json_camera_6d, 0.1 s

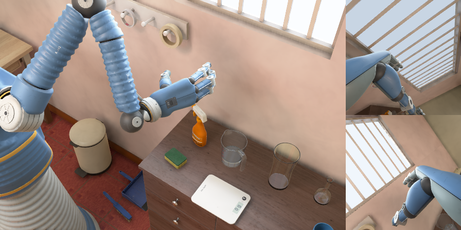R 55 -164 1546, 25 -54 80, 93 -9 -34, 140, tips 27 -8 198, 37 157 200, 7 158 200, -22 159 194. L -445 -614 1673, 81 44 -40, -59 61 -53, 154, tips 26 17 196, 37 -167 198, 7 -168 200, -22 -169 194. Camera 1595, -2 -67 -74
{"right": {"position": [0.055, -0.164, 1.546], "rotation": [-0.256, -0.836, -0.485, 0.935, -0.086, -0.345], "gripper": 0.140, "thumb": [0.027, -0.008, 0.198], "index": [0.037, 0.157, 0.200], "middle": [0.007, 0.158, 0.200], "ring": [-0.022, 0.159, 0.194]}, "left": {"position": [-0.445, -0.614, 1.673], "rotation": [-0.008, -0.665, -0.747, -0.591, 0.606, -0.533], "gripper": 0.154, "thumb": [0.026, 0.017, 0.196], "index": [0.037, -0.167, 0.198], "middle": [0.007, -0.168, 0.200], "ring": [-0.022, -0.169, 0.194]}}

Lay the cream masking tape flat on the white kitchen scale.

{"right": {"position": [0.047, -0.174, 1.616], "rotation": [-0.301, -0.885, -0.356, 0.883, -0.118, -0.455], "gripper": 0.140, "thumb": [0.027, -0.008, 0.198], "index": [0.037, 0.157, 0.200], "middle": [0.007, 0.157, 0.200], "ring": [-0.022, 0.158, 0.194]}, "left": {"position": [-0.445, -0.614, 1.673], "rotation": [-0.010, -0.665, -0.747, -0.591, 0.607, -0.531], "gripper": 0.154, "thumb": [0.026, 0.017, 0.196], "index": [0.037, -0.167, 0.198], "middle": [0.007, -0.168, 0.200], "ring": [-0.022, -0.169, 0.194]}}
